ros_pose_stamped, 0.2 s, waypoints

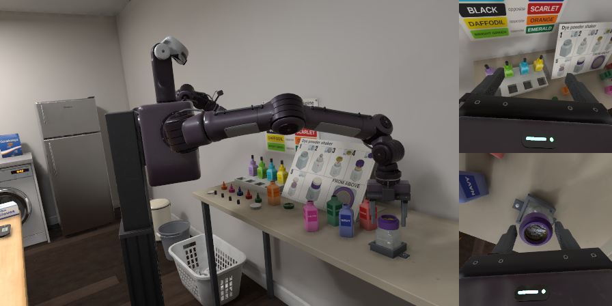R 622 -415 96, 0 0 -100, 76 -65 0, 68. L 409 356 365, 79 -10 -61, -6 -99 9, 110. Base. Camera -37 -1143 509, 25 95 -18, 96 -27 -9
right_pose: {position: {x: 0.6216, y: -0.4154, z: 0.0956}, orientation: {x: 0.909, y: 0.417, z: -0.001, w: 0.002}}
right_gripper: {position: 0.0676}
left_pose: {position: {x: 0.4090, y: 0.3562, z: 0.3645}, orientation: {x: 0.896, y: -0.005, z: 0.441, w: 0.055}}
left_gripper: {position: 0.1100}
base: {forward: 0.0000, left: 0.0000, turn_left: 0.000}

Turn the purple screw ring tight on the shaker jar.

right_pose: {position: {x: 0.6213, y: -0.4148, z: 0.0959}, orientation: {x: 0.909, y: 0.417, z: -0.001, w: -0.002}}
right_gripper: {position: 0.0476}
left_pose: {position: {x: 0.4091, y: 0.3563, z: 0.3645}, orientation: {x: 0.896, y: -0.005, z: 0.440, w: 0.055}}
base: {forward: -0.0001, left: 0.0000, turn_left: 0.000}
